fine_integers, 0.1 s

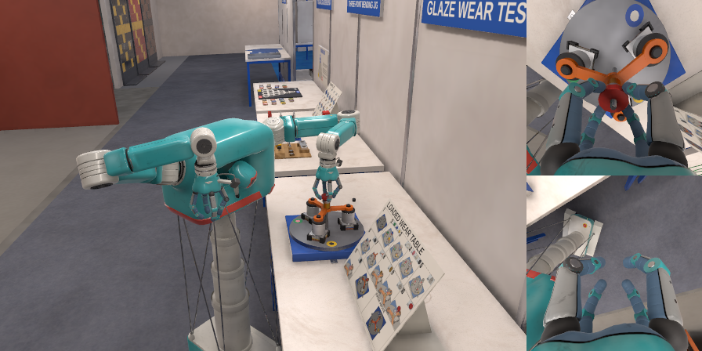R 343 -330 333, 0 0 -100, -40 -92 0, 38, tips 0 -26 123, 26 0 123, 0 26 123, -25 0 123. L 360 218 189, -1 2 -100, 65 76 0, 36, tips 0 24 122, 25 0 123, 0 -25 123, -24 0 122. Base. Camera 1217 -1003 897, -64 66 -38, 73 69 -4
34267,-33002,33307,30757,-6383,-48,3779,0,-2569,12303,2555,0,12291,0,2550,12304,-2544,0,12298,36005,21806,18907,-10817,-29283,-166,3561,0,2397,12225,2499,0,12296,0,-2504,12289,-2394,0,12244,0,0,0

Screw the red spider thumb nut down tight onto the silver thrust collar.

34294,-32999,33294,30755,-6381,-52,3763,0,-2507,12340,2569,0,12289,0,2513,12318,-2509,0,12313,36036,21905,18982,-17988,-25473,-132,2092,0,1129,11620,151,0,11195,0,-153,11187,-246,0,11245,-17,-1,2
